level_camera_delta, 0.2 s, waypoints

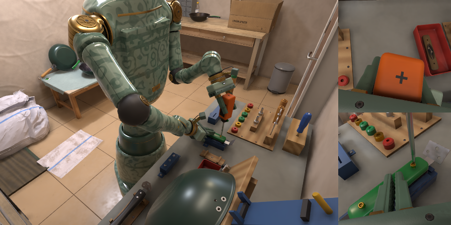R 202 632 692, 80 48 35, 40 0 -92, 5. L 251 476 664, 37 76 -54, -82 0 -57, 42. Base. Camera 700, 0 60 80, 100 0 0

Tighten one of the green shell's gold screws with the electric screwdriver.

R500503499500500501503 L502510500501500501490 B500500500
